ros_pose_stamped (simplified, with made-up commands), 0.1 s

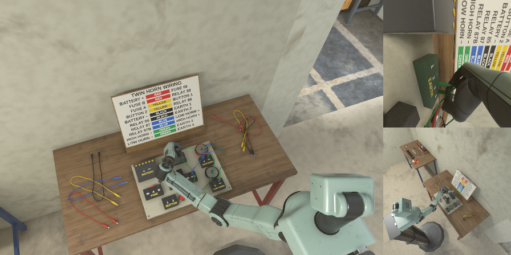R 717 172 66, 14 -78 -61, 99 17 2, 0, tips 20 47 127, 24 69 132, 8 54 75, -14 51 68. Base. Camera -84 447 1574, 52 -21 -83, -33 -94 3
pose: {position: {x: 0.7172, y: 0.1722, z: 0.0665}, orientation: {x: 0.582, y: 0.682, z: -0.280, w: 0.343}}
gripper: {position: 0.0000}
thumb: {thumb_x: 0.0205, thumb_y: 0.0470, thumb_z: 0.1267}
index: {index_x: 0.0241, index_y: 0.0687, index_z: 0.1324}
middle: {middle_x: 0.0080, middle_y: 0.0542, middle_z: 0.0754}
ring: {ring_x: -0.0135, ring_y: 0.0514, ring_z: 0.0676}
base: {forward: 0.0000, left: 0.0000, turn_left: 0.000}

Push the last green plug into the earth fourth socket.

pose: {position: {x: 0.7139, y: 0.1711, z: 0.0522}, orientation: {x: 0.579, y: 0.684, z: -0.287, w: 0.338}}
gripper: {position: 0.0001}
thumb: {thumb_x: 0.0265, thumb_y: 0.0672, thumb_z: 0.1140}
index: {index_x: 0.0300, index_y: 0.0443, index_z: 0.1155}
middle: {middle_x: 0.0080, middle_y: 0.0533, middle_z: 0.0759}
ring: {ring_x: -0.0135, ring_y: 0.0505, ring_z: 0.0681}
base: {forward: 0.0001, left: 0.0000, turn_left: 0.001}
